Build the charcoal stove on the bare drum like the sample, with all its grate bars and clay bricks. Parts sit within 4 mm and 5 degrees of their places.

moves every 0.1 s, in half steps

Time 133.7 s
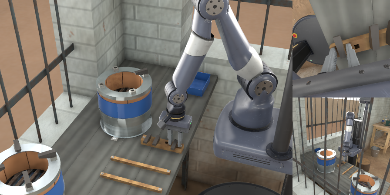C535 R515757544500600500407500538024e539618548

hold
hold
R501498502500500500476
hold
hold
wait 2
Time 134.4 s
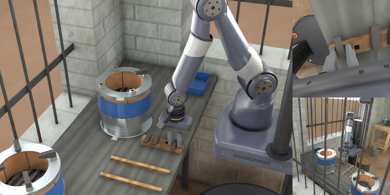C535 R515758544500600500407500538017e538618548

hold
hold
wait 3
R501482502
R501460502
R500432503500498500500
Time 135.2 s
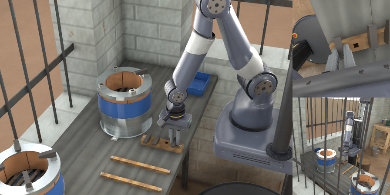C535 R515754544500600500407500538013e542616549

R495406506
R484388519500494500500
R473382532500488500500
R458386548500484500500
R447396563502478499500
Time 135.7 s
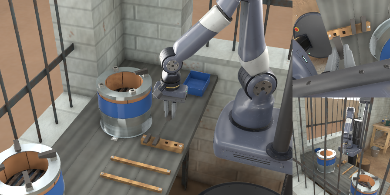C535 R509724551500600499404500529013e568606555

R435410574502474499500
R428420582500472500500
R424432590500470500500
R422442594501468502500
R419456596501468502500
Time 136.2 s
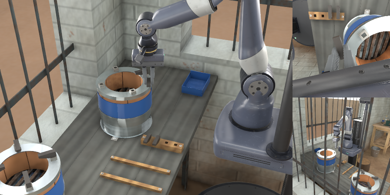C535 R490703573500600500400500502013e564607561

R416470598501466502500
R415488601501464502500
R415502601501464502500
R419514596501468502500
R429520586501472502500
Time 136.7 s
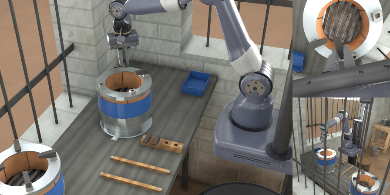C535 R467700600500600500404500471013e543617573

R452524560501478502500
R472522533501488502500
R489514513501494502500
R500504503500498500500
hold
